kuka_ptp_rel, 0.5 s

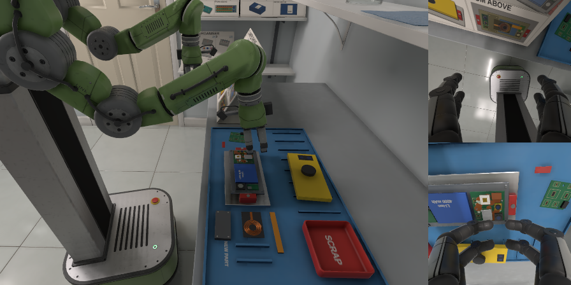R joints -1 -9 38 86 130 130 56, 512 -202 62, 20 -4 -98, 23 97 0, 17, tips 19 -17 131, 18 17 131, -18 17 131, -18 -17 131. L joints -15 -44 81 80 111 158 -144, 372 122 125, 0 0 -100, 0 -100 0, 126, tips 18 74 147, 18 -74 147, -18 -74 147, -18 74 147. Torso joints 662. Base. Camera 288 -692 465, 16 79 -59, 98 -20 0

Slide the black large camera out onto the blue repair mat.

R: PTP_REL {A1 0.19, A2 0.22, A3 -1.40, A4 0.09, A5 1.51, A6 -2.29, A7 0.60}
R: GRIP(17.4)
